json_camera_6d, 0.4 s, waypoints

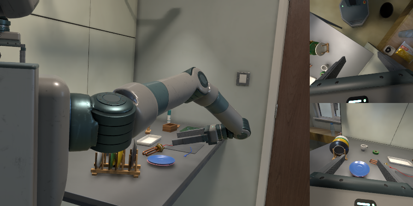R 96 149 1256, -96 18 23, 21 -11 97, 128. L -531 -76 1019, -7 99 13, -94 -2 -33, 128. Camera 427, 6 -99 -13
{"right": {"position": [0.096, 0.149, 1.256], "rotation": [-0.197, -0.978, -0.064, 0.211, -0.106, 0.972], "gripper": 0.128}, "left": {"position": [-0.531, -0.076, 1.019], "rotation": [0.322, 0.143, -0.936, -0.944, -0.020, -0.328], "gripper": 0.128}}

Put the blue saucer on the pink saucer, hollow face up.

{"done": true}
